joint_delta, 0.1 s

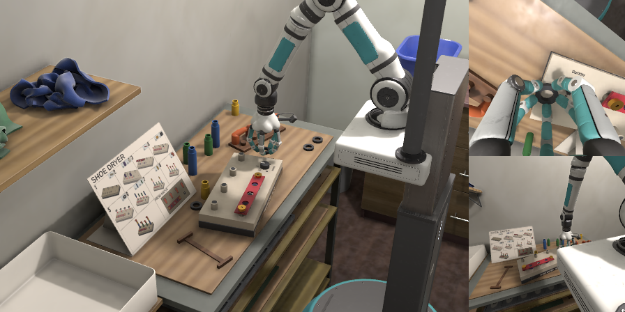R joints -2 32 124 -1 25 -62, 484 15 111, 0 -1 -100, 42 91 -1, 33, tips 0 -25 146, 25 -7 147, 15 20 146, -15 20 146, -24 -7 147. Torso joints 788. Base. Camera -364 1903 1370, 39 -75 -53, -89 -46 0

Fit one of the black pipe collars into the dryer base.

R442502466508531550485t500509496i485504493m491488493r508489493l516504492 B500500500
